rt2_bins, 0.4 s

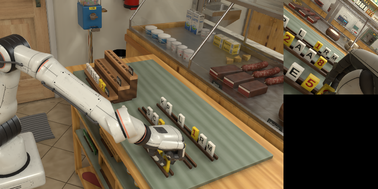R 557 -399 71, 24 0 -97, 97 2 24, 8, tips 22 52 176, 33 81 178, 9 81 178, -14 57 91, -30 56 82. Base. Camera 86 -1033 784, 42 75 -51, 89 -45 6

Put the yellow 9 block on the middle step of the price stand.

0 128 130 161 128 128 128 255 128 130 127 128 126 127 128 127 128 128 128 124 128 129 125 128 128 128
